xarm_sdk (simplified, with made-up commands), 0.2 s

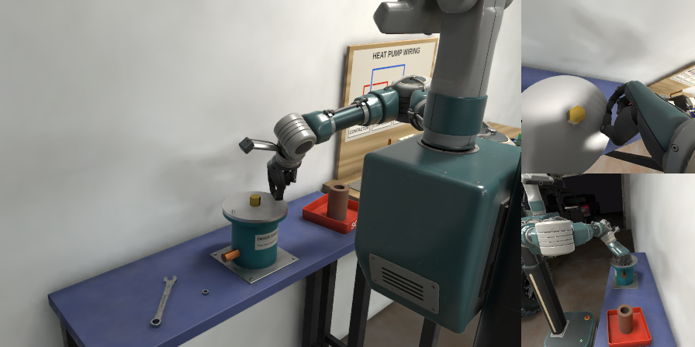R 505 -138 927, -1 0 -100, 82 -57 -1, 2, tips 18 35 105, 19 58 108, 7 45 63, -10 42 56, -22 42 51. Camera -199 606 1407, 66 -65 -38, -69 -72 2
arm.set_servo_cartesian([505.0, -137.6, 926.8, -179.7, 0.1, 54.9])
arm.set_gripper_position(19)
arm.move_thumb(17.5, 34.5, 105.5)
arm.move_index(19.5, 58.2, 107.7)
arm.move_middle(6.6, 45.2, 62.8)
arm.move_ring(-10.4, 42.4, 55.9)
arm.move_little(-22.1, 41.7, 50.7)

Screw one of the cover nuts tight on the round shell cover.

arm.set_servo_cartesian([505.1, -137.9, 926.2, -179.1, 0.2, 54.8])
arm.set_gripper_position(0)
arm.move_thumb(18.5, 40.8, 102.1)
arm.move_index(20.1, 50.6, 102.8)
arm.move_middle(6.6, 44.5, 62.5)
arm.move_ring(-10.6, 42.6, 55.7)
arm.move_little(-21.7, 41.7, 50.5)
